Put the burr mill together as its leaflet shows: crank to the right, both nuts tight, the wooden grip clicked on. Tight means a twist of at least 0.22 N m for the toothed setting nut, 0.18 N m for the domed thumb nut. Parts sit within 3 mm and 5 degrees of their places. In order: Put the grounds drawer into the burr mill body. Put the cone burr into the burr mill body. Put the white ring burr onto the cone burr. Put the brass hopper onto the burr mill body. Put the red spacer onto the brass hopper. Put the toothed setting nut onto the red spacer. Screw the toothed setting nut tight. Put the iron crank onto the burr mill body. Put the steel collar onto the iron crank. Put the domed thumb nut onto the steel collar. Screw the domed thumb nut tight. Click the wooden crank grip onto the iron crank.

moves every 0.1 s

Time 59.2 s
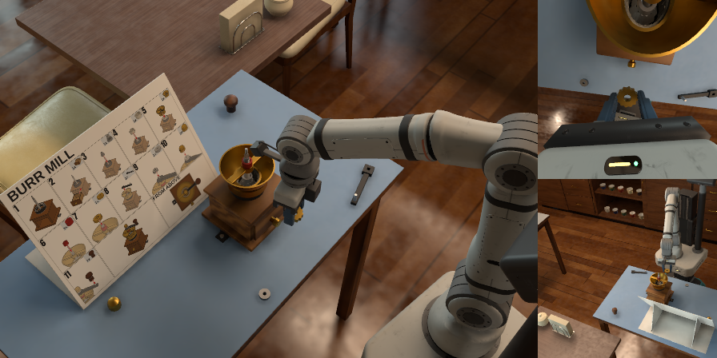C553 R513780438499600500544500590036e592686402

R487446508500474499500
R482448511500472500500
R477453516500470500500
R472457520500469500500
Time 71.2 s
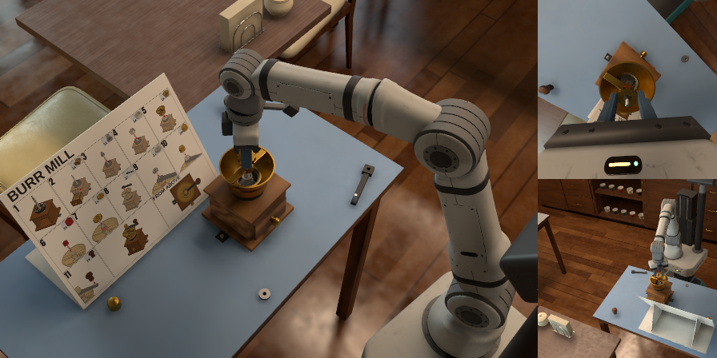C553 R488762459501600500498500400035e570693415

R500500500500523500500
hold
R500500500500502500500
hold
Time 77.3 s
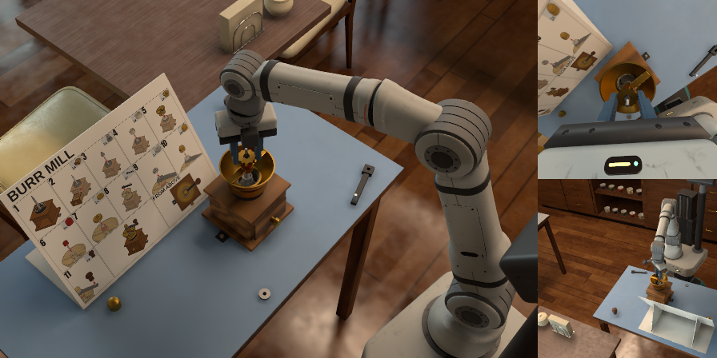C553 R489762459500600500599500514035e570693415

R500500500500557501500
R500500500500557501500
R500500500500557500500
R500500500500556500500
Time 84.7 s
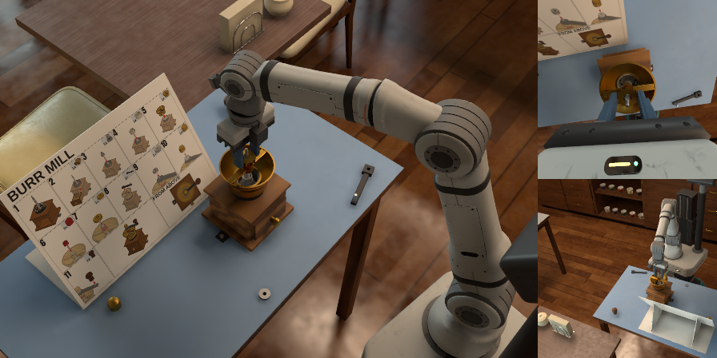C553 R489762459500600500577500564035e570693415

R500500500499558501500
R500500500500558501500
R500500500500558501500
R500500500500558501500
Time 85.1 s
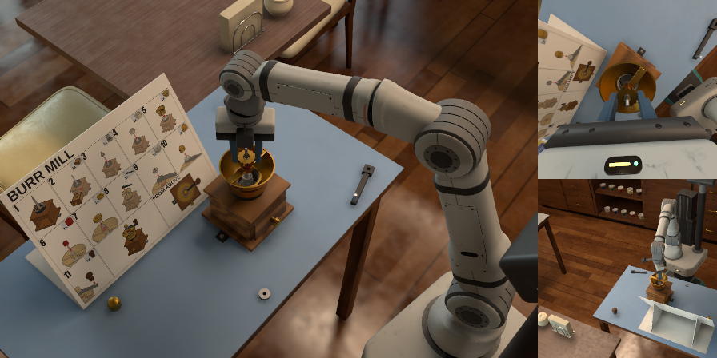C553 R489762459500600500600500499035e570693415

R500500500500558501500
R500500500500558501500
R500500500500558501500
R500500500500558501500
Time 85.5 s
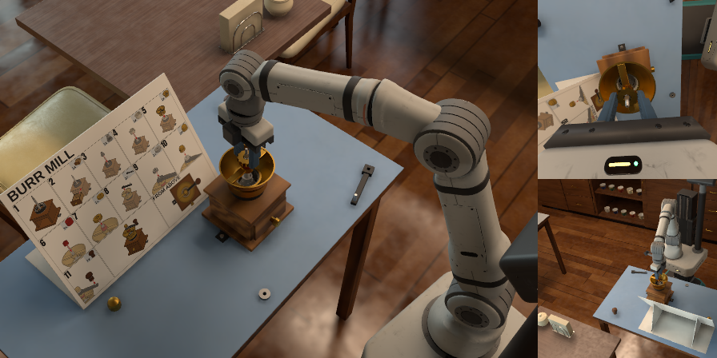C553 R488762459500600500561500421035e570693415

R500500500500558500500
R500500500500557500500
R500500500500550500500
R500500500500540500510
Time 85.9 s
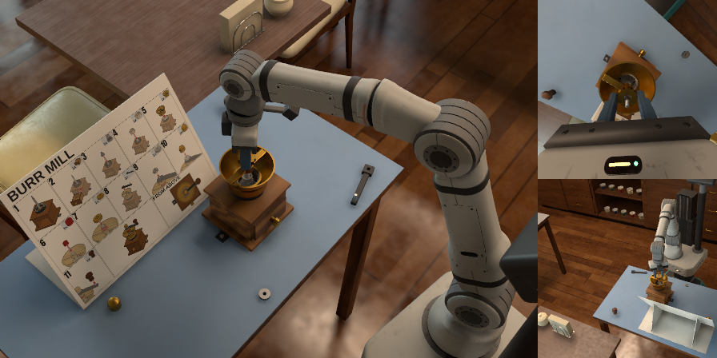C553 R488763459500600500492500400035e570693415

R500500500500524500500
hold
hold
hold
hold
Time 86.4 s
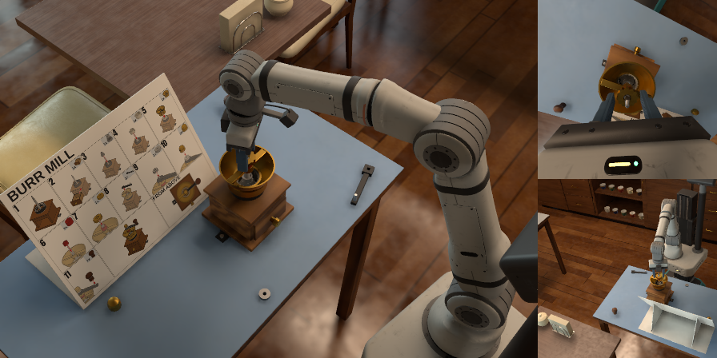C553 R488763459500600500478500403045e570693415

R500500500500486500500
R500500500500470500500
R500500500500455500500
R500500500500447500500
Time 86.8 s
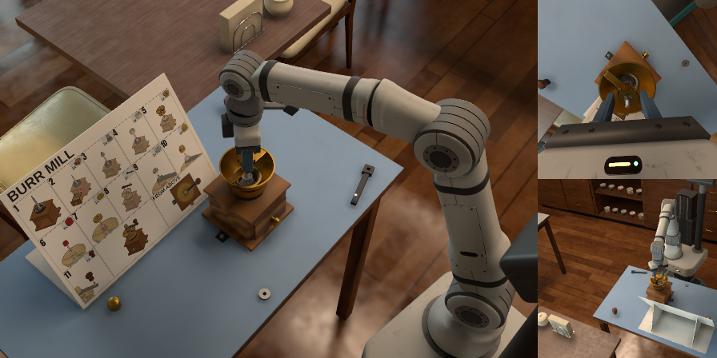C553 R488763459500600500522500403045e570693415

R501500500500443500500
R501499500500442500500
R500499500500442500500
R500500500500442500500
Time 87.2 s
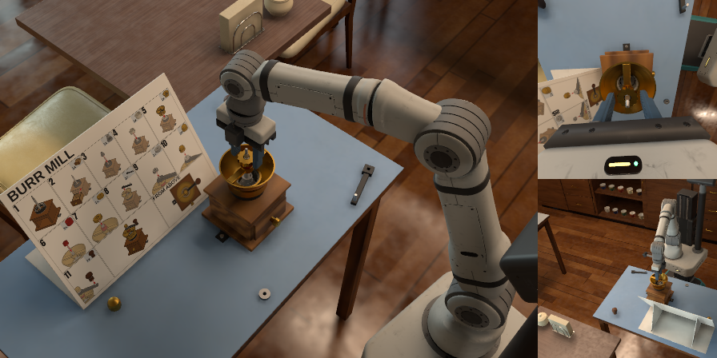C553 R489762459500600500580500440045e570693415

R500500500500442500500
R500500500500443500500
R500499500500443500500
R500500500500442500500
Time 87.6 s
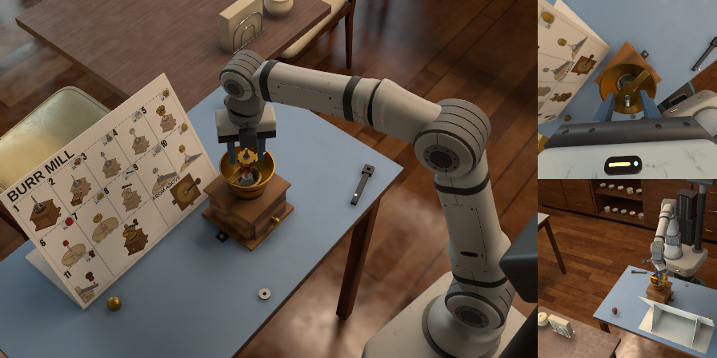C553 R488763459500600500597500526045e570693415

R500500500500442500500
R500500500500442500500
R500500500500442500500
R500500500500442500500
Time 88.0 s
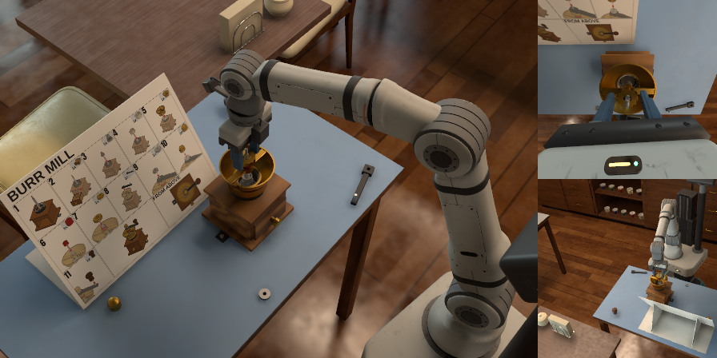C553 R488763459500600500548500588045e570693416

R500500500501442500500
R500500500501442500500
R501499499500442500500
R501499500500443500500
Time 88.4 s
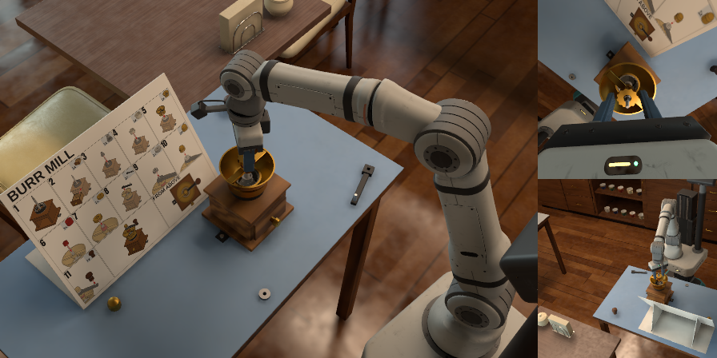C553 R489763459500600500470500595045e570693415

R500500500500443500500
R500500500500442500500
R500500500500442500500
R500500500500442500500
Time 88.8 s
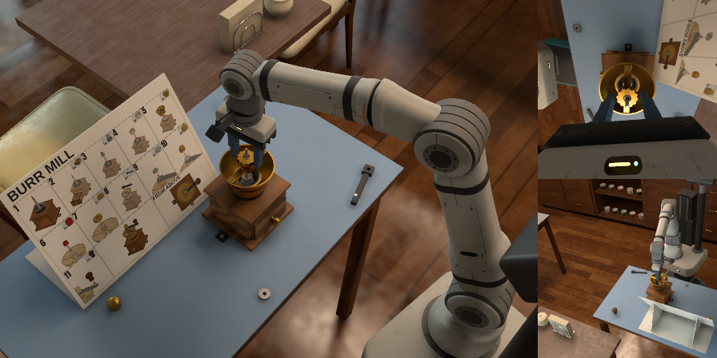C553 R489763459500600499411500545045e570693416

R500500500501442500500
R500500500501442500500
R500499500500442501500
R500499500500444500500
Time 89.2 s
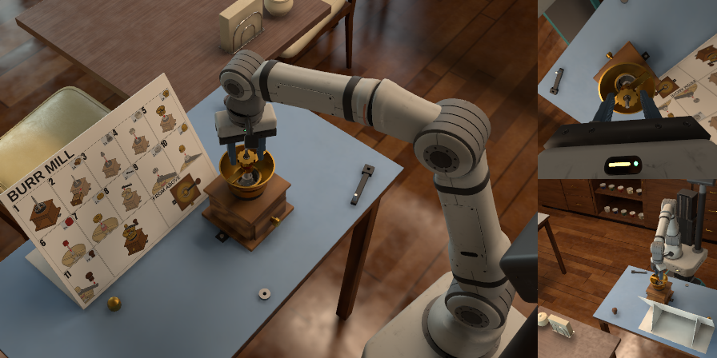C553 R488763459500600500403500476045e570693415

R500500500500450500500
R500500500500460500500
R500500500500476500500
hold
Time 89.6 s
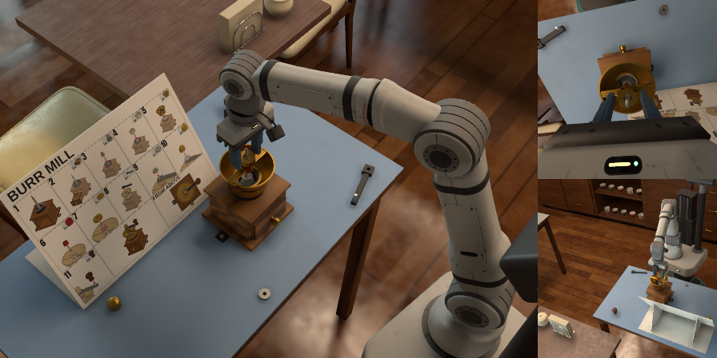C553 R488763459500600500432500427045e570693416

hold
R500500500500500500479
hold
hold
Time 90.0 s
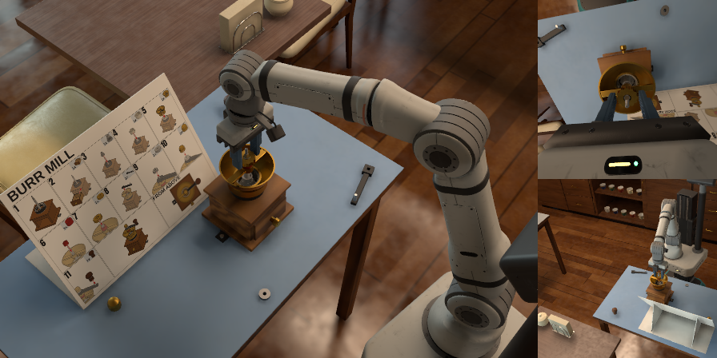C553 R488763459501600500432500427037e570693416

hold
hold
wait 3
R500499500500514500500
R500500500500530500500
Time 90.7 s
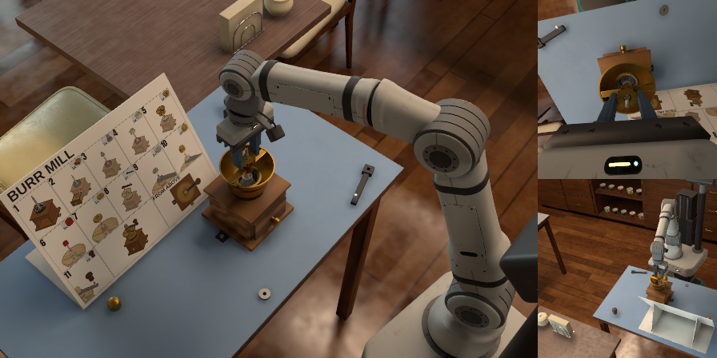C553 R488763459501600500428500431036e570693416

R500500500500544500500
R500500499500552500500
R500500499500556501500
R500500499500556501500
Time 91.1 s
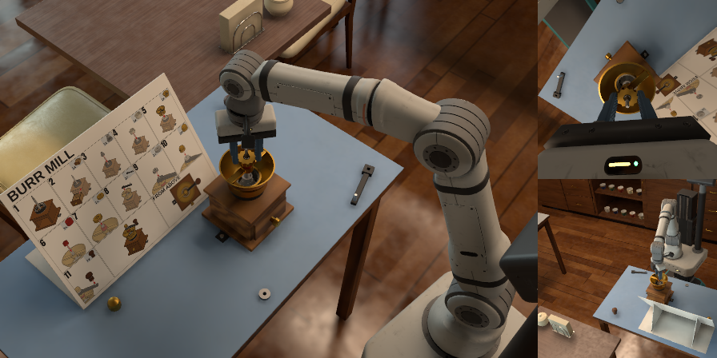C553 R489763459501600500400501492036e570693416

R500500499500556501500
R500500499499557501500
R500500499499557501500
R499500499500557500500
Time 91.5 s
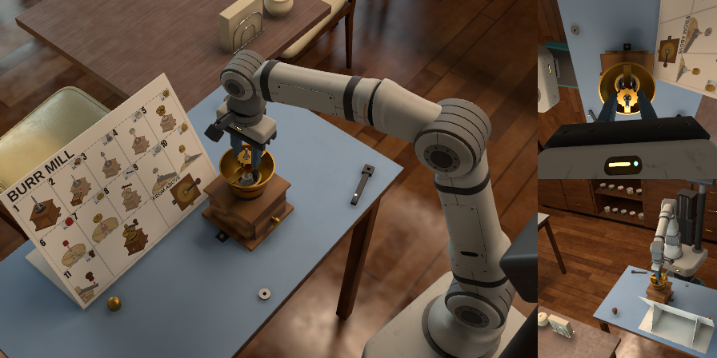C553 R489763459500600500418500557036e570693415

R499500500500556500500
R499500500500556500500
R499500500500557501500
R499500500500557501500
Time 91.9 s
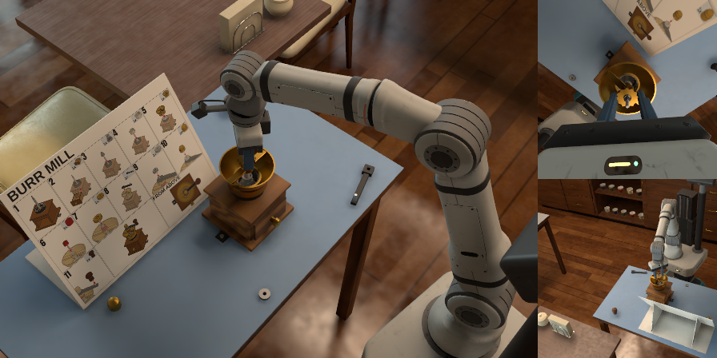C553 R489763459500600500492500600036e570693415

R499500500499557500500
R499500500499556500500
R499500500500556501500
R499500500500557501500
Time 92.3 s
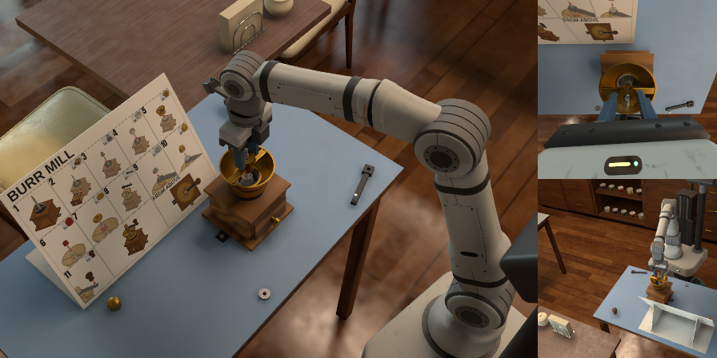C553 R489763459501600500557500582036e570693415

R499500501500557501500
R499500501499557500500
R500500501500557501500
R500500501500557501500
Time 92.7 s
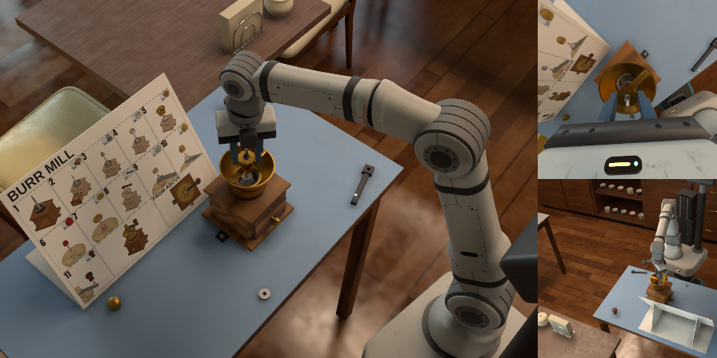C553 R489763459500600500600500507036e570693415

R500500501500556500500
R500500501500555500500
R500500501500550500500
R500500501500543500500
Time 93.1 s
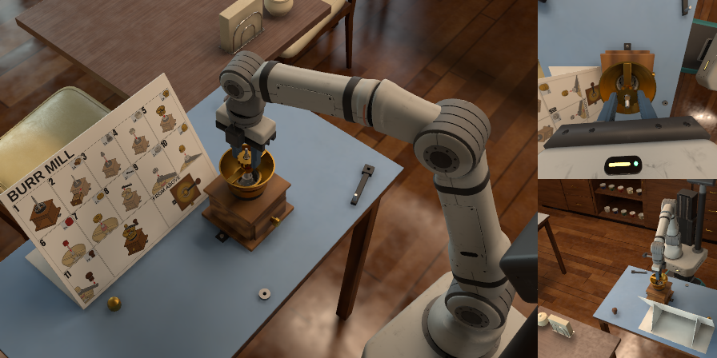C553 R488763459500600500578500437036e570693415

R500500501500534500500
R500500501500526500500
R500499500500519500500
R500499500500514500500
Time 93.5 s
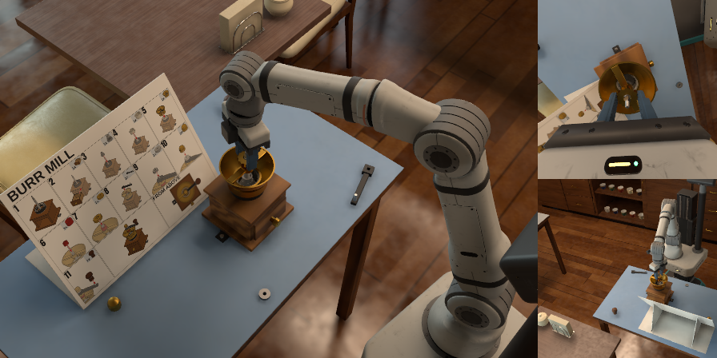C553 R488763459500600500548500412036e570693415

hold
hold
hold
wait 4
R501498500500511500500
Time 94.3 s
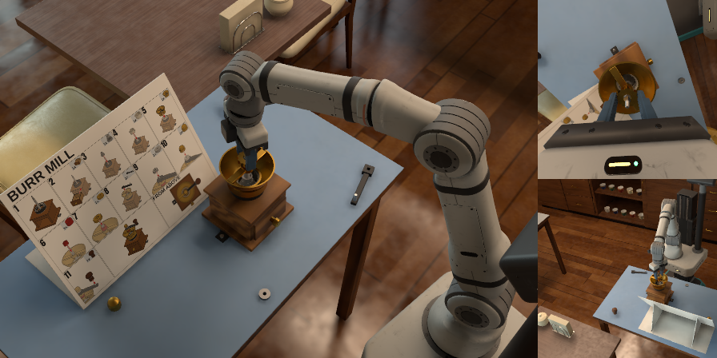C553 R488763459500600500542500409036e570693415

R501498500500521500500
R501498500500527500500
R501498500500525500500
R501498500500517500500
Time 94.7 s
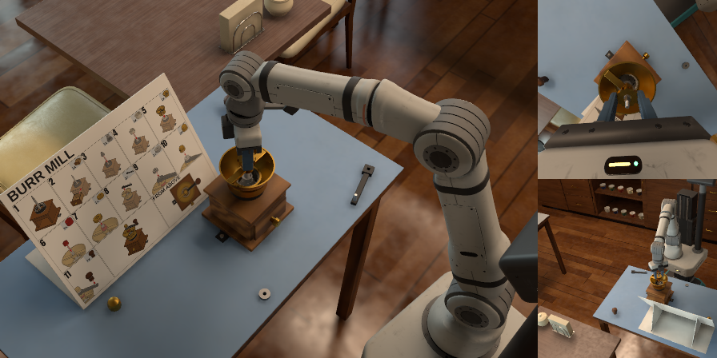C553 R488763459500600500513500401036e570693415

hold
hold
hold
R501498500500501500514
hold
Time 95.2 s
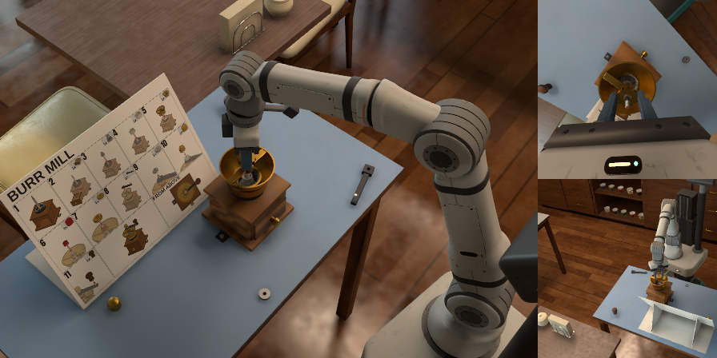C553 R488763459500600500507500400036e570693415

hold
hold
hold
hold
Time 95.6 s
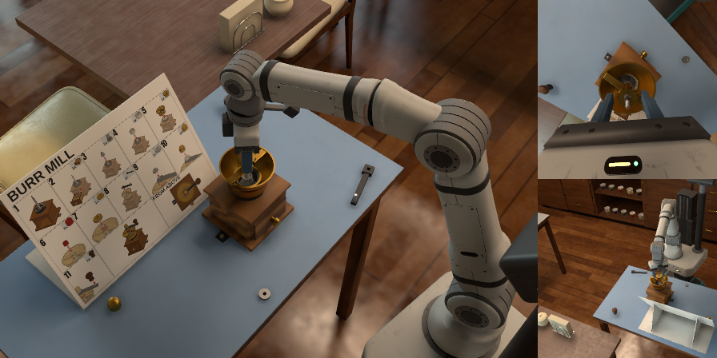C553 R489763459500600500506500400050e570693415

R500495500
R500485500
R504475501500498500492
R511469503501495500500
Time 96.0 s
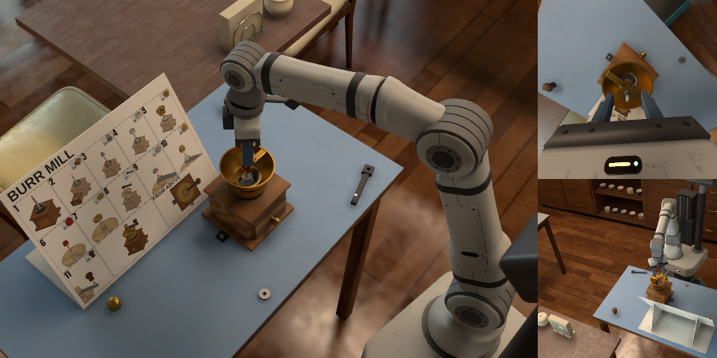C553 R489756459500600500508500400044e571692415

R524478508503490499500
R538497514504483498500
R548514517505478496500
R551521519505477496500
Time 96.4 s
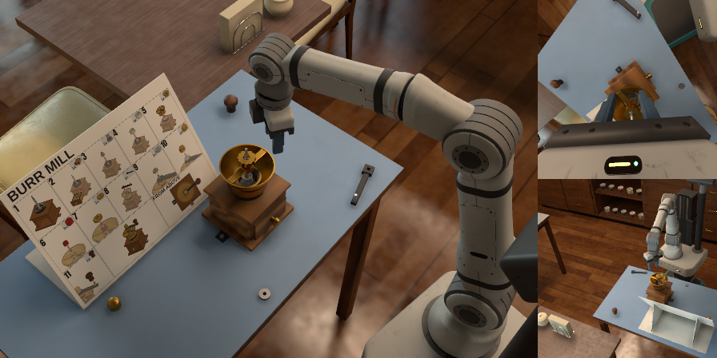C553 R505756465503600506532505405042e580689412

R551523518505477495500
R550524518504477495500
R548526517504478495500
R547528516504479495500
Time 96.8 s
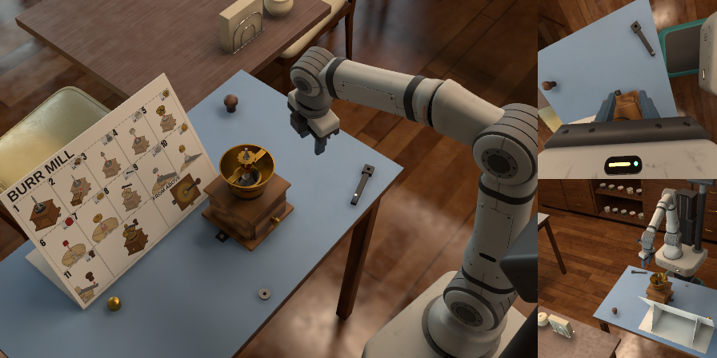C553 R525766472506599513560507420042e590687408

R546531516504479494500
R545533516504480494500
R544534516504480494500
R543534515503481494500
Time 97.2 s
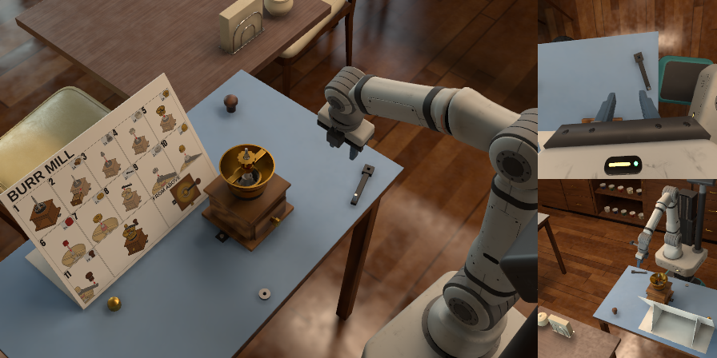C553 R541778478508598519578506438042e596686405

R542535515503482493500
R540536515503484493500
R531534513502487495500
R518528510
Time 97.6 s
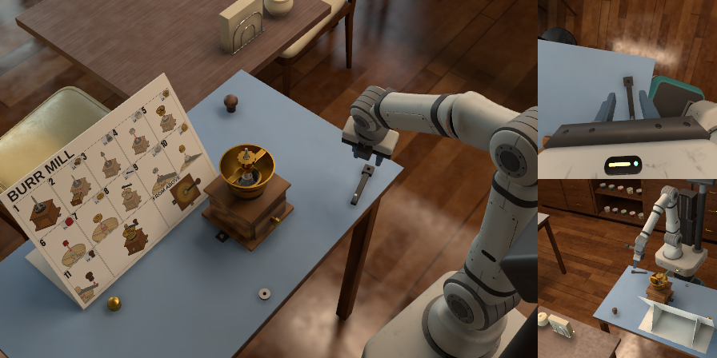C553 R557793485511596525591500459042e596686406

R507520506501498499500
R502510503
R500503501
R500500501500500500500
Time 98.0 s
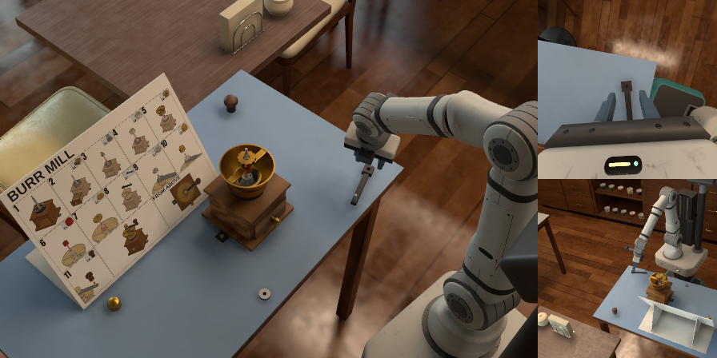C553 R558797486511596526591500459042e595686409

hold
R500500500
hold
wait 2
R501508502
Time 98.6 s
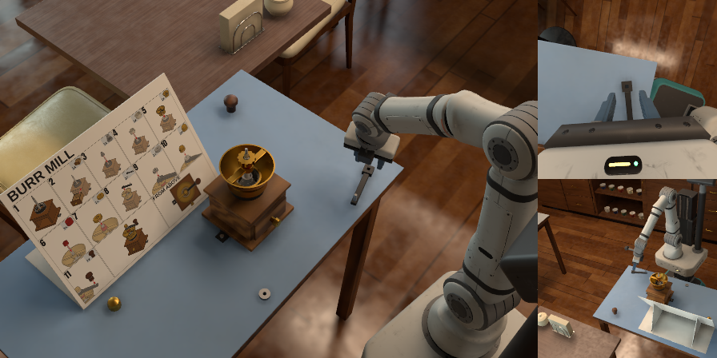C553 R558797486511596525591500459042e595686409

R501516505500499500500
R502522507
R502522507
R503521505
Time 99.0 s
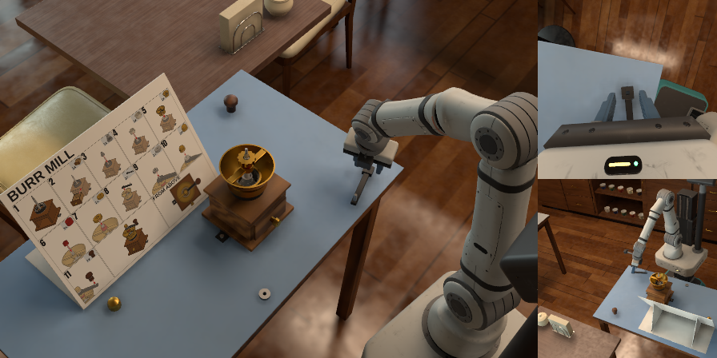C553 R559806489511596525592500460042e591688415

R502517504
R501509502
R500503501
hold
hold
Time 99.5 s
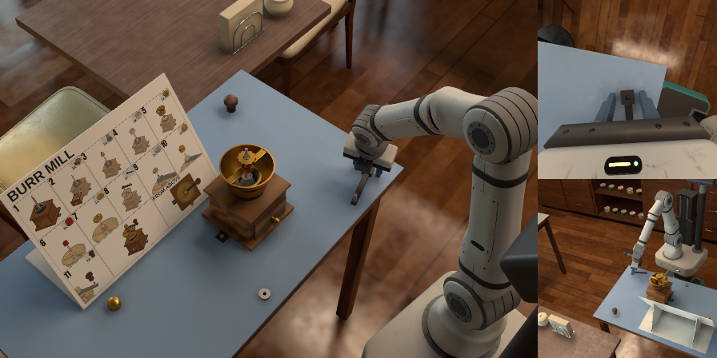C553 R559810489511596525592500460042e589689418

R500500500500500500470
hold
hold
hold
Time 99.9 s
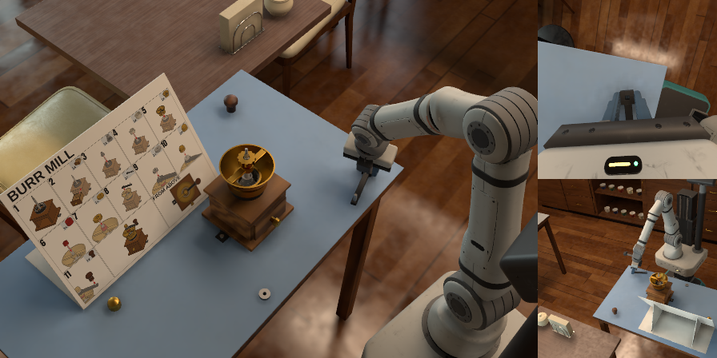C553 R559810489511596525592500460024e589689418

hold
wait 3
R500489500500499500500
R498478499500498500500
R491468496497490499500
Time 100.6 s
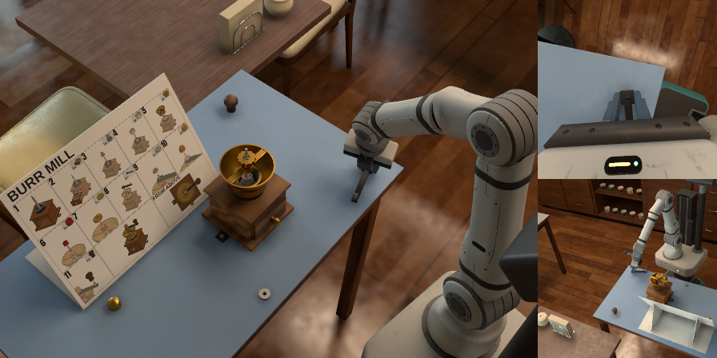C553 R559806489511596526592500461023e591688416

R482465493494481497500
R474465491493473496500
R470467489492468496500
R468469488492466497500
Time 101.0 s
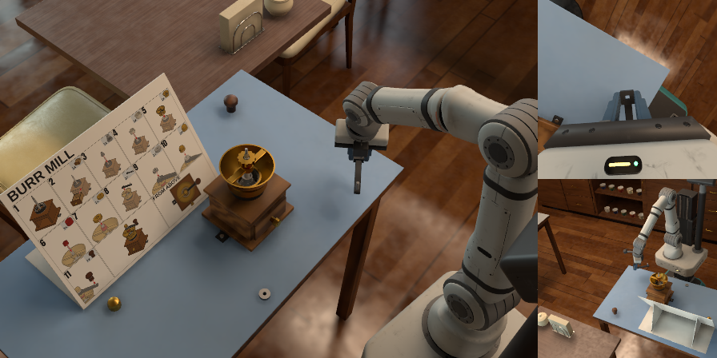C553 R550792486508598520600493495023e593687410

R468469488492466498500
R469469488492466499500
R469469488493465499500
R468469488493465500500
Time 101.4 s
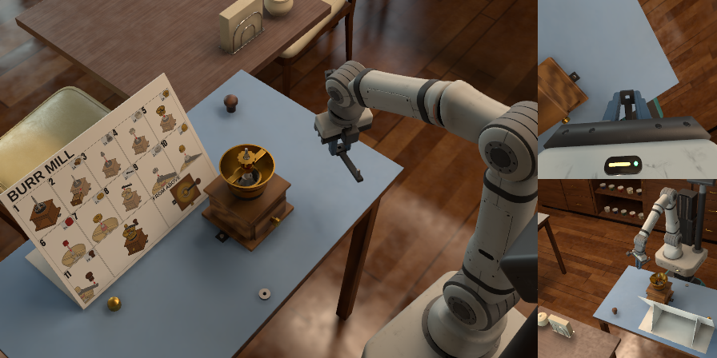C553 R537780481502599512590493542023e593687409

R468469488494465500500
R469470488494465501500
R469472488495465502500
R469474488495465503500
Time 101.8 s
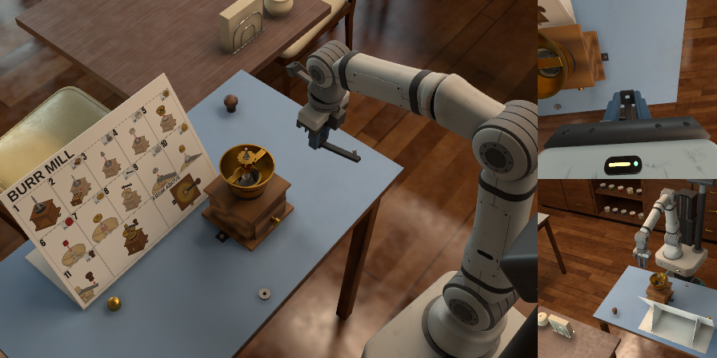C553 R524767476497600504560498580023e590687410

R469476488495465503500
R468478488496465504500
R468479488497465505500
R469481488497465505500
